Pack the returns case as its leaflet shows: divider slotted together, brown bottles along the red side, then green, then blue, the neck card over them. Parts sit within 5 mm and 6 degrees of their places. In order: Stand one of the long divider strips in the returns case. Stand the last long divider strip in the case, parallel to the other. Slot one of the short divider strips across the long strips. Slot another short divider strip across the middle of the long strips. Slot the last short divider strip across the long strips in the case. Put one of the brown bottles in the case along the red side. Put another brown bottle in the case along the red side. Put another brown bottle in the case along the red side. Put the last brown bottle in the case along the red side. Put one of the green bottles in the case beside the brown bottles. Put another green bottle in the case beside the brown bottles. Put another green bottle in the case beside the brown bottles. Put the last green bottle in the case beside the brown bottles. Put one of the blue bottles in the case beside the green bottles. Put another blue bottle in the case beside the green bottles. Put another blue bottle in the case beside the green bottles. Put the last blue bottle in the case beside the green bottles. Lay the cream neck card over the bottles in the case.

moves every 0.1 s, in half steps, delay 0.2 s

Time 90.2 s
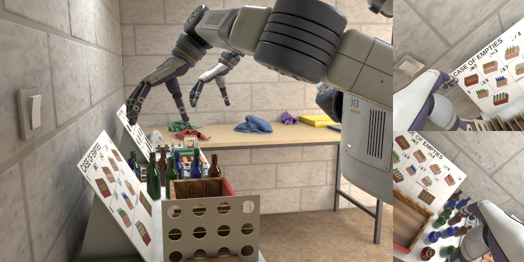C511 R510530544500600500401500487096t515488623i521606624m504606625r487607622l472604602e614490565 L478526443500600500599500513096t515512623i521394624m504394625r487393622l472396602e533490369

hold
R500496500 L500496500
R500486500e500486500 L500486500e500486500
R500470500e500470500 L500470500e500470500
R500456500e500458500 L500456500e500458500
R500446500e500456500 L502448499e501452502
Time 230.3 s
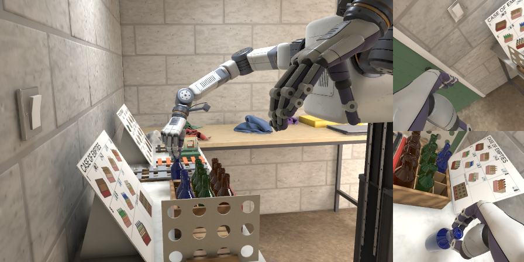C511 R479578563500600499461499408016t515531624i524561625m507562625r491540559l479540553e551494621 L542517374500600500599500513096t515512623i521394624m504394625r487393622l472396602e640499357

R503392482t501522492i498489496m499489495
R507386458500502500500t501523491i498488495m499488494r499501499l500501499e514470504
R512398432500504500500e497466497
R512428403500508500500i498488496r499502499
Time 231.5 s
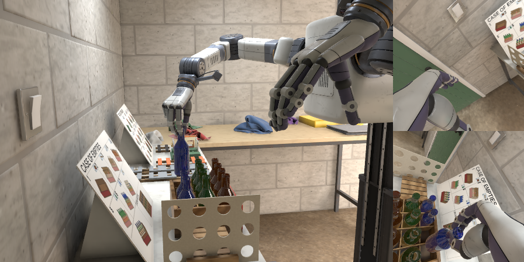C511 R486548513499600499451499413015t515531624i524561625m507561625r490543556l478542551e532479607 L542517374500600500599500513096t515512623i521394624m504394625r487393622l472396602e640499357

R502498493500502500500
hold
R500498500
hold
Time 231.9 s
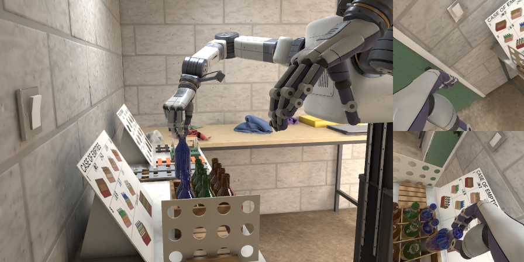C511 R487548509499600499449498414015t515531624i524561625m507561625r490543556l478542551e530478604 L542517374500600500599500513096t515512623i521394624m504394625r487393622l472396602e640499357

R499508498
R497524500497500497500
R497540500
R498550501
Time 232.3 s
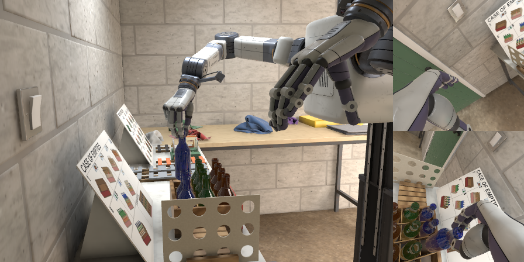C511 R487550509500600498449498414015t515531624i524561625m507561625r490543556l478542551e529479604 L542517374500600500599500513096t515512623i521394624m504394625r487393622l472396602e640499357

R498558501
R500570500e487524490
R500576500
R502578499
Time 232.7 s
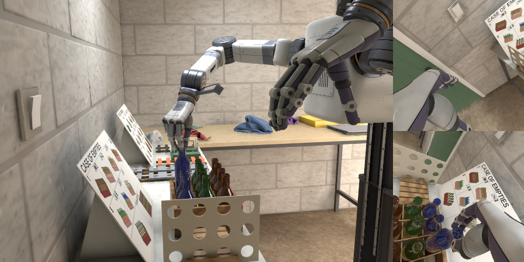C511 R487562509501600498449498414015t515531624i524561625m507561625r490543556l478542551e527484602 L542517374500600500599500513096t515512623i521394624m504394625r487393622l472396602e640499357

R501564502
R501538502
R500518500t501512497i499494498m499494498
Rt499500500i500499500m500499500
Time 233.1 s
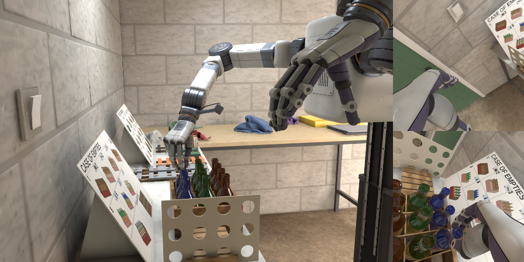C511 R487575509501600498449498414015t515531624i524561625m507561625r490543556l478542551e525491600 L542518374500600500599500513096t515512623i521394624m504394625r487393622l472396602e641499357

R500502500t500498500i500502500m500502500
Rt500496500i500504500m501504500
Rt500495500i500508500m500507500r500499502l500499501
Rt500495500i499507500m500507500r501497503l501498505
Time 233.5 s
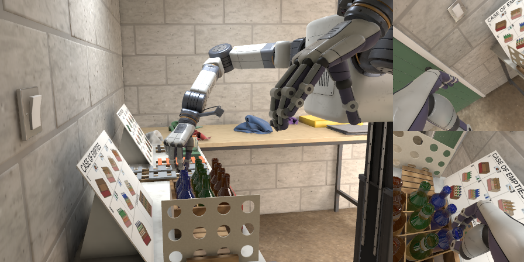C511 R487576509500600498449498414021t515528624i524563625m506564625r490543556l478542551e525492600 L542517374500600500599500513096t515512623i521394624m504394625r487393622l472396602e641499357

Rt500498500i499504500m500504500r500498506l500499503
R500496500m500501500r500499504l501499505
R497482503l500499504
R488468510r500500502
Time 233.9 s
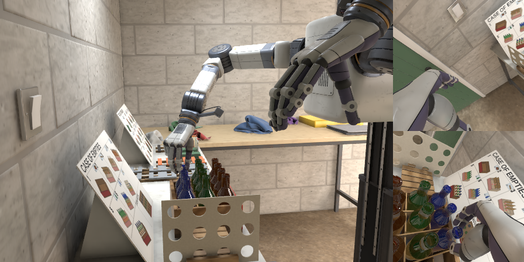C511 R487576509501600498449498414031t515524624i523570625m507570625r490540561l478540555e525492600 L542517374500600500599500513096t515512623i521394624m504394625r487393622l472396602e641499357

R457466532499502508500r500500502l500499502
R427476556498504517500r500500502
R408488574496506521500r500500502l501500501e522492524 Le502500499
R403496578495506522500r500500502e517494517
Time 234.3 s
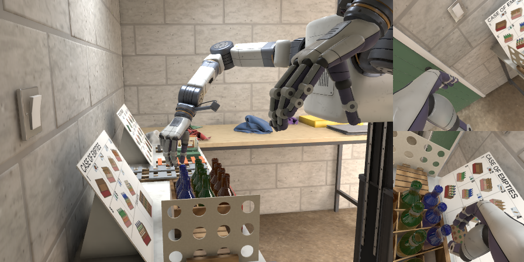C511 R478570515495600497448495415030t515524624i523570625m507570625r490540564l478539559e528488603 L542518374500600500599500513096t515512623i521394624m504394625r487393622l472396602e641499357

R400500577495506522500r500500502e511506514 Le499508498
R399500576498506522500
R399504576498506522500
R398500577496506524500
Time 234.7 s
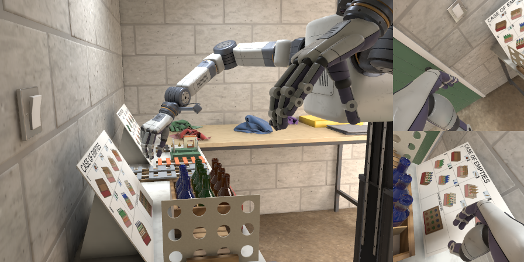C511 R460570529482598494446485417030t515524624i523570625m507570625r490540566l479539559e530488606 L542517374500600500599500513096t515512623i521394624m504394625r487393622l472396602e641499357

R400502580498506522500
R402502579498506522500
R404502575498504522500
R408502571498504522500
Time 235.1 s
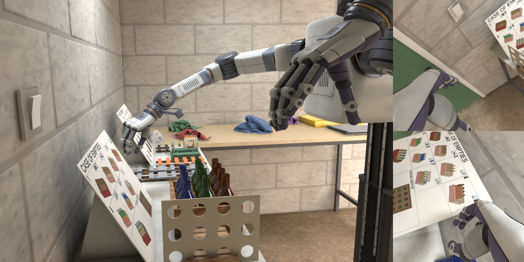C511 R436569547465593493446474420030t515524624i523570625m507570625r490540566l479539559e532502607 L542517374500600500599500513096t515512623i521394624m504394625r487393622l472396602e640500357

R429502555497504518500
R452502536499504511500
R475500517501502507500
hold
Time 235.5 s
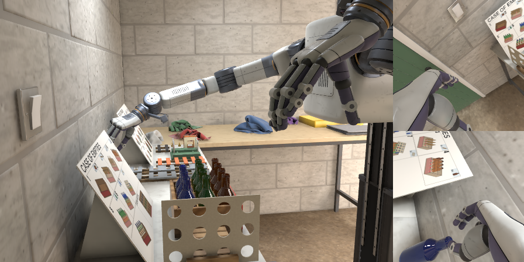C511 R421570558454588492447466422030t515524624i523570625m507570625r490540566l479539559e530514601 L542517374500600500599500513096t515512623i521394624m504394625r487393622l472396602e640500357

R500500500
hold
hold
R500510500
R502520499
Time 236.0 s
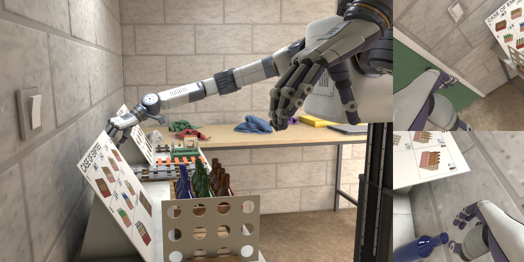C511 R420570559453588493448465422030t515524624i523570625m507570625r490540566l479539559e530515601 L542517374500600500599500513096t515512623i521394624m504394625r487393622l472396602e640500357

R502532499e498514491
R502536499t500504500i500495500m500495500
R501536502
R500528500t500504500i500495500m500495500
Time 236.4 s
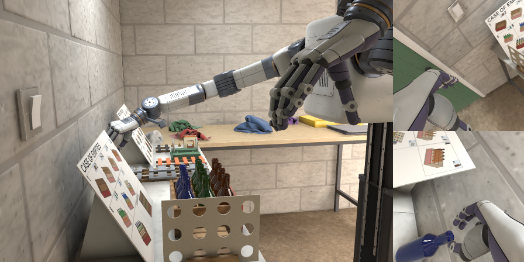C511 R420575559453588493448465422029t515525624i523569625m507569625r490540566l479539559e529517599 L542517374500600500599500513096t515512623i521394624m504394625r487393622l472396602e640500357

R502516499t500504500i500495500m500495500
R502508499t500499500i500495500m500499500
Rt500499500i500499500m500499500
Rt501509498i499496499m500495498r500500499l500500499
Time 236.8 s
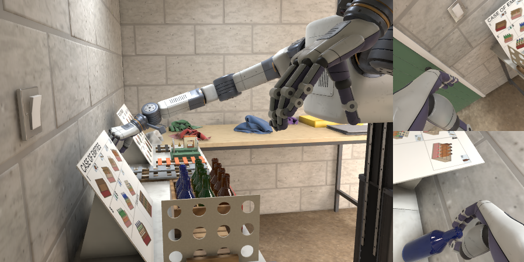C511 R420579559452588493448465422021t515528624i524563626m507564626r490540566l479539559e529520598 L542517374500600500599500513096t515512623i521394624m504394625r487393622l472396602e640500357

R498502501t502520494i499493497m499491496r500500497l500500497
Ri499492497l501500497
Ri499491497m499490496r500500497
Rt502516495r500500497l501501498
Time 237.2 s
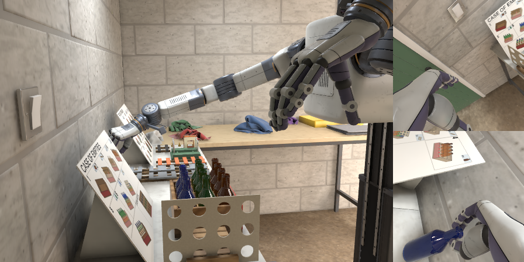C511 R420579559453588493448465422018t515530624i524562625m506564625r490540563l479539557e529520598 L542517374500600500599500513096t515512623i521394624m504394625r487393622l472396602e640500357

Rl500500498
R500490500r500500497l500500498
R500474500l500500498
R503444497t502517495m500492497r500501497l500501498
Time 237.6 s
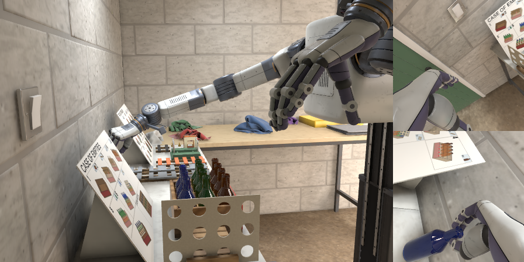C511 R420579559453588493448466422018t515530624i524562625m506563625r490540560l479539555e529520598 L542517374500600500599500513096t515512623i521394624m504394625r487393622l472396602e640500357

R512414493e509438537
R529394485t502519494i498491497m500492497r500501498l500501498e515420547
R547394475500496500500t502521493i498490497m500491496r500501498e527418550
R569412465500490500500t503524492i498489496m500490496l500501499e537430550
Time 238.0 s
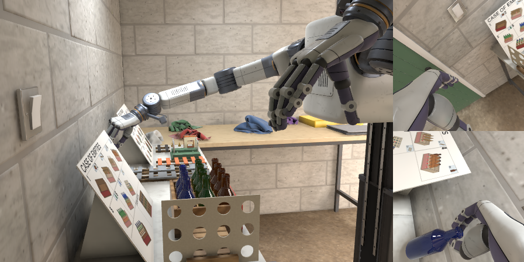C511 R422564558452588493448465422017t515530624i524562625m506562625r490541558l479541552e531509605 L542517374500600500599500513096t515512623i521394624m504394625r487393622l472396602e640500357

R586436457499482498500t503525491i498488496m500489495r499501499l500501499
R598460450499478498500r499502499
R603478446499478498500
R606490443500480500500
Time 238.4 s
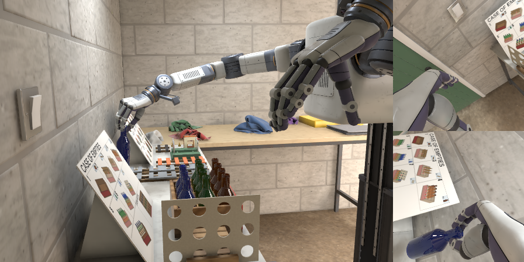C511 R439549549453588488456465417017t515530624i524562625m507562625r490542556l478542551e540498614 L542517374500600500599500513096t515512623i521394624m504394625r487393622l472396602e640500357

R607498442500480500500e538484526
R605498442500480500500
R606500443499480498500
R604500445499482498500
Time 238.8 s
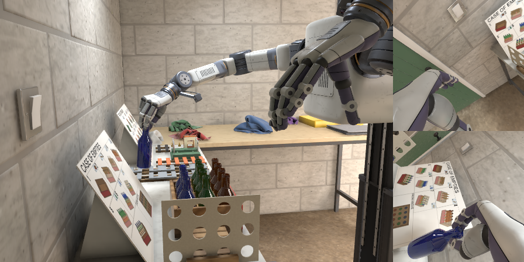C511 R461548537455587482468465412017t515530624i524561625m507562625r490543556l478542551e548495620 L542517374500600500599500513096t515512623i521394624m504394625r487393622l472396602e640500357

R604500445499482498500
R589500451500484500500
R562500466500488500500
R535500480
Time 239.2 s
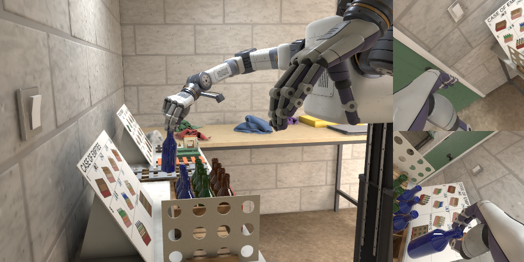C511 R481548526458588476479465409017t515530624i524561625m507562625r490543556l478542551e554494623 L542517374500600500599500513096t515512623i521394624m504394625r487393622l472396602e640500357

R514500492
hold
hold
R499498498503498495500
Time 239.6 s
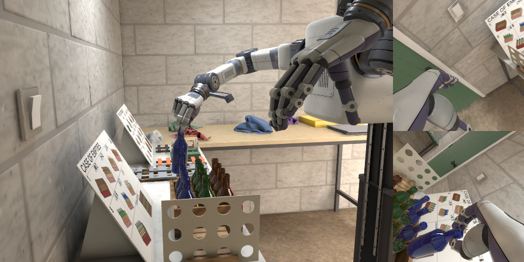C511 R486548524458588475481465408017t515530624i524561625m507562625r490543556l478542551e555494623 L542517374500600500599500513096t515512623i521394624m504394625r487393622l472396602e640500357

R497498497510500490500
R496496495511500488500e476486489
R496498495511500488500
Rm499490496
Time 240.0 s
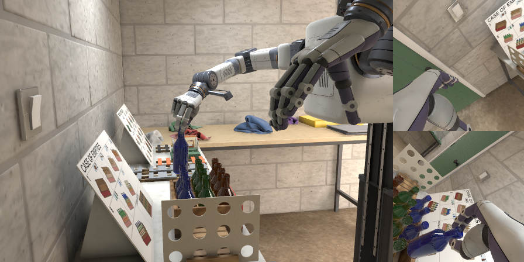C511 R486548523463591480480471407017t515530624i524561625m507562625r490543556l478542551e552493622 L542517374500600500599500513096t515512623i521394624m504394625r487393622l472396602e640500357

R500500500
hold
hold
hold
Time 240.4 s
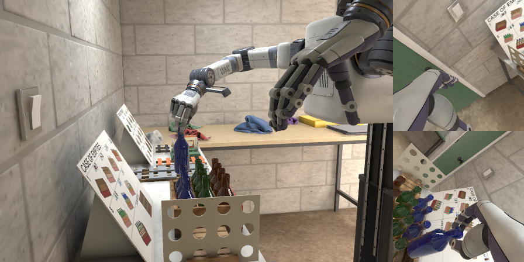C511 R485548523466592482479474406017t515530624i523561625m506562625r490543556l478542551e550492621 L542517374500600500599500513096t515512623i521394624m504394625r487393622l472396602e640500357

R499516498502500499500
R499534498
R500548500
R500552500
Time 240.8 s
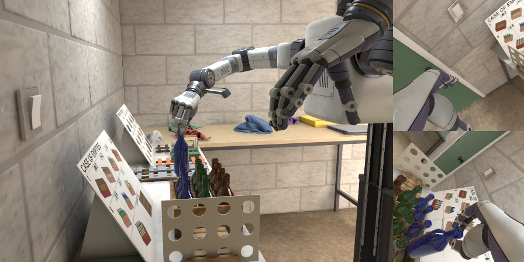C511 R485551523467593483479475406017t515530624i523562625m506562625r490543556l478542551e549493620 L542517374500600500599500513096t515512623i521394624m504394625r487393622l472396602e640500357

R500564500
R500574500
R501578502
R500572500
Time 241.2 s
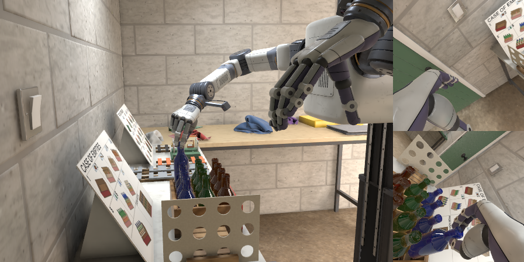C511 R485565523467593483479475406017t515530624i523562625m506562625r490543556l478542551e547497619 L542517374500600500599500513096t515512623i521394624m504394625r487393622l472396602e640500357

R500550500
R500528500t502519494i499491497m500493498
R501512502t500507498i500497499m500497499
Rt500499500i500501500m500501500
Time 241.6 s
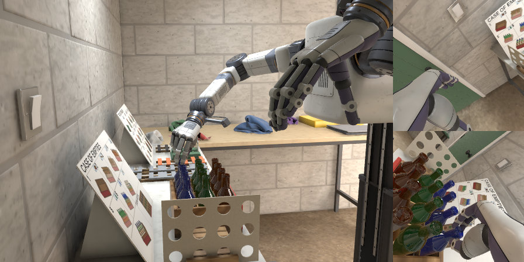C511 R485576523467593483479475406017t515530624i524562625m506562625r490543556l478542551e544501617 L542517374500600500599500513096t515512623i521394624m504394625r487393622l472396602e640500357

Rt500497500i499503500m500503500
Rt500495500i500505500m500505500
Rt500495500i500507500m500506500r500498504l500498504
Rt500497500i500505500l500499503
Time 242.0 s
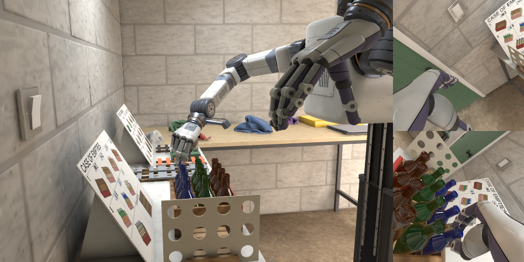C511 R485576523467593483479475406024t515526624i523565625m506565625r490543556l478542551e544501617 L542517374500600500599500513096t515512623i521394624m504394625r487393622l472396602e640500357

R500500500i500502500r500498507l501498506
R500490500t501506500i500496500m500495500r500499507l501499506
R500472500t501505500m500495500l501499505e504482505
R500442500t500505500i500496500m500495500r500500503
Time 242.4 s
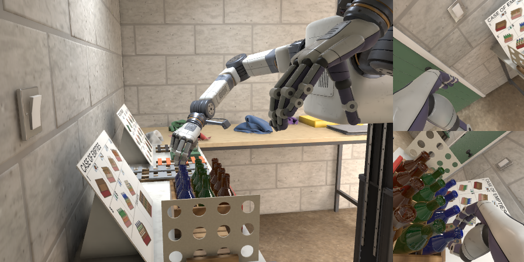C511 R485576523467593483479475406029t515525624i524568625m506568625r490540563l478539557e544501617 L542517374500600500599500513096t515512623i521394624m504394625r487393622l472396602e640500357

R500410500t500504500i500496500m500496500
R501406476501498494500i500496500
R503428436504492486500i500499500m500499500
R502464401506488482500t501509498i499496499m500495499r500500498l500500498e417482444
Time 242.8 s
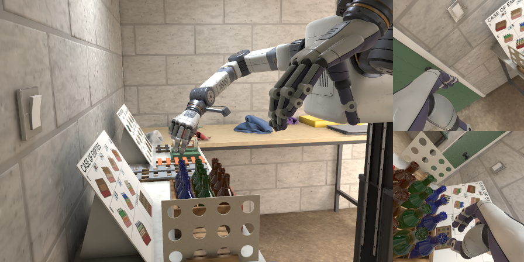C511 R485560522468593483479475406017t515531624i524563625m506562625r490540566l479539560e547495618 L542517374500600500599500513096t515512623i521394624m504394625r487393622l472396602e640500357

R497492382508486481500t500502500i500499500m500499500r501500500l501500500 Le500498500
R500508375509484480500t500507498i500496499m500496499r500500498l500500499
R504510371508484478500t499497501i501501501m500502501r500500501l500500501
R505514375508484478500
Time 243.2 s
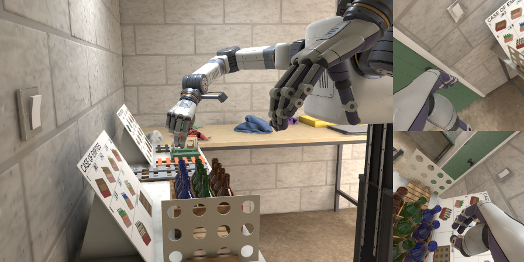C511 R486556499483597486485483403009t515535623i524560625m506559625r490540565l479539559e527492603 L541517374500600500599500513096t515512623i521394624m504394625r487393622l472396602e640499357

R504510374508484478500
R502512375508484478500
R501512373507486479500e448518365
R501512373507486479500
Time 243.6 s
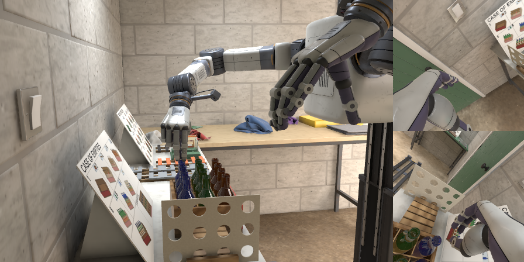C511 R488559477498599490493490401013t515533624i524561626m506561626r490540566l478539559e515494585 L542517374500600500599500513096t515512623i521394624m504394625r487393622l472396602e640500357

R503512372508484481500
R504514374508484481500
R502512378508486481500e503530347
R502510393506488482500e513522356
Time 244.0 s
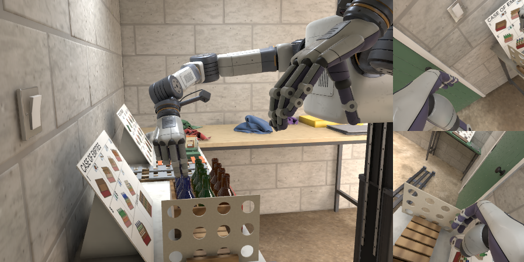C511 R489562448516599497505497400013t515533624i524561626m506561626r490540566l478539559e506502548 L542517374500600500599500513096t515512623i521394624m504394625r487393622l472396602e640499357

R501508422504492489500e519514395
R502506458502496493500e514508438
R500502484
hold
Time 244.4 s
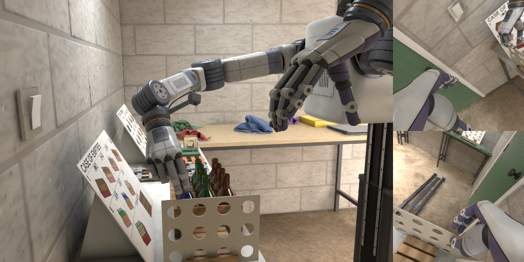C511 R490563431526597503511500401013t515533624i524561626m506561626r490540566l478539559e509506525 L542518374500600500599500513096t515512623i521394624m504394625r487393622l472396602e640500357

hold
R498500501
R500502500
R503514500
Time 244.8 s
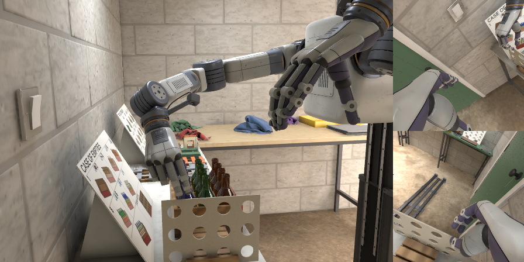C511 R490563431526597502511499401013t515533624i524561626m506561626r490540566l478539559e509506524 L542517374500600500599500513096t515512623i521394624m504394625r487393622l472396602e640500357

R507530502
R508538504
R510534502t500505500i500494500m500494500
R506522501
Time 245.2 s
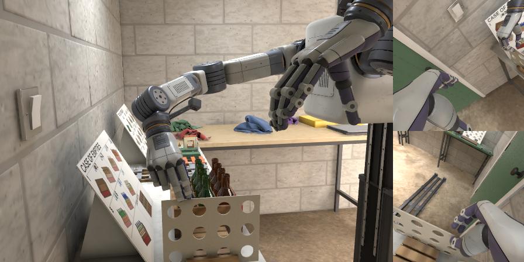C511 R491568431526597502511499401013t515533624i524561626m506561626r490540566l478539559e509508525 L542517374500600500599500513096t515512623i521394624m504394625r487393622l472396602e640500357

R503510500t500505500i499493499m500494499
Rt500504500i499493499m500494499
Rt500504500m500495500
Rt501505498i500498499m500499499
